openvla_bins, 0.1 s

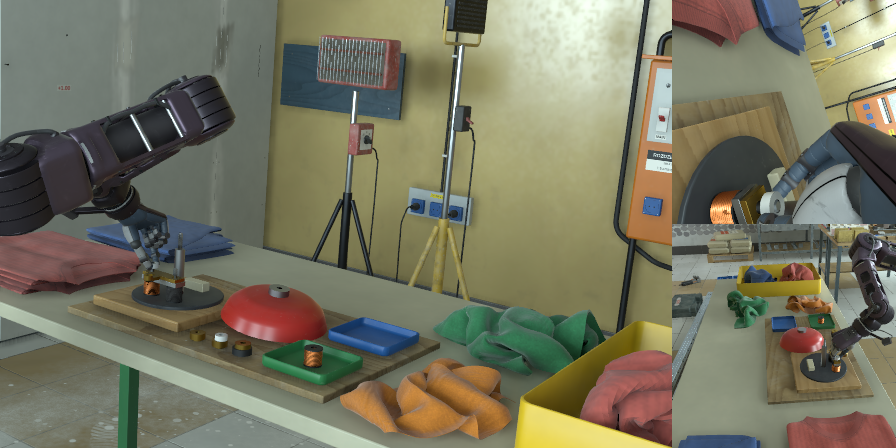R -324 66 1584, 30 94 13, 26 -21 94, 6, tips 13 26 104, 13 52 105, 6 37 54, -8 34 49, -18 34 44. Base. Camera 505, 7 -98 -20

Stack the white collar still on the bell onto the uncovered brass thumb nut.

129 123 126 128 128 128 0 128 127 128 128 129 129 128 128 128 128 128 128 128 128 128 128 128 128
